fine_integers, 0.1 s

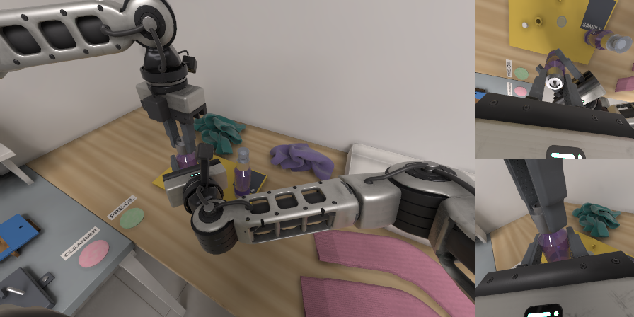R 402 220 1002, 75 64 -15, 65 -76 0, 43. L 391 210 1053, 0 0 -100, -23 -97 0, 30. Base. Head 15 42. Camera 121 21 1290, 72 19 -67, 25 -97 0
40199,21961,100191,-19659,-7177,-16869,4287,39077,21004,105286,31170,-3678,-11,3001,0,0,0,2556,7335

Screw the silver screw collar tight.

40212,21957,100210,-19665,-7184,-16855,3291,39077,21004,105244,30062,-9029,-10,4101,5,10,0,2549,7308
